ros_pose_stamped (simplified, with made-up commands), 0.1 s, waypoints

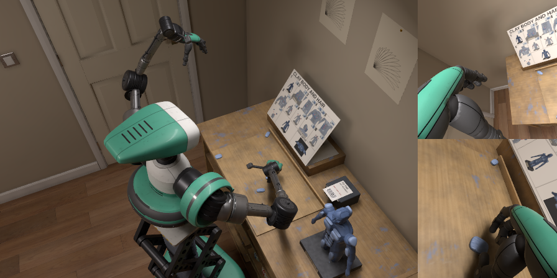R 519 -73 31, 1 0 -100, 85 53 1, 22, tips 16 21 106, 17 72 107, 6 44 75, -10 40 66, -21 39 60. L 431 306 629, 0 0 -100, -100 0 0, 96, tips 15 12 123, 21 -106 124, 4 -106 125, -13 -107 122, -28 -104 102. Base. Camera -402 -818 1633, 41 54 -74, 73 -67 -9
right_pose: {position: {x: 0.5186, y: -0.0730, z: 0.0309}, orientation: {x: 0.483, y: 0.876, z: 0.003, w: 0.002}}
right_gripper: {position: 0.0223}
right_thumb: {thumb_x: 0.0163, thumb_y: 0.0208, thumb_z: 0.1063}
right_index: {index_x: 0.0167, index_y: 0.0723, index_z: 0.1072}
right_middle: {middle_x: 0.0062, middle_y: 0.0438, middle_z: 0.0746}
right_ring: {ring_x: -0.0100, ring_y: 0.0401, ring_z: 0.0660}
right_little: {little_x: -0.0213, little_y: 0.0393, little_z: 0.0599}
left_pose: {position: {x: 0.4312, y: 0.3056, z: 0.6290}, orientation: {x: 0.707, y: -0.707, z: 0.000, w: 0.000}}
left_gripper: {position: 0.0960}
left_thumb: {thumb_x: 0.0150, thumb_y: 0.0120, thumb_z: 0.1231}
left_index: {index_x: 0.0211, index_y: -0.1057, index_z: 0.1242}
left_middle: {middle_x: 0.0040, middle_y: -0.1062, middle_z: 0.1253}
left_ring: {ring_x: -0.0125, ring_y: -0.1069, ring_z: 0.1215}
left_little: {little_x: -0.0281, little_y: -0.1044, little_z: 0.1022}
base: {forward: 0.0000, left: 0.0000, turn_left: 0.000}

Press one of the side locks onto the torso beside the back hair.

right_pose: {position: {x: 0.5163, y: -0.0727, z: 0.0038}, orientation: {x: 0.490, y: 0.872, z: -0.001, w: 0.002}}
right_gripper: {position: 0.0221}
right_thumb: {thumb_x: 0.0161, thumb_y: 0.0202, thumb_z: 0.1065}
right_middle: {middle_x: 0.0062, middle_y: 0.0438, middle_z: 0.0747}
right_ring: {ring_x: -0.0100, ring_y: 0.0401, ring_z: 0.0661}
right_little: {little_x: -0.0210, little_y: 0.0393, little_z: 0.0599}
left_pose: {position: {x: 0.4309, y: 0.3056, z: 0.6288}, orientation: {x: 0.707, y: -0.707, z: 0.000, w: 0.000}}
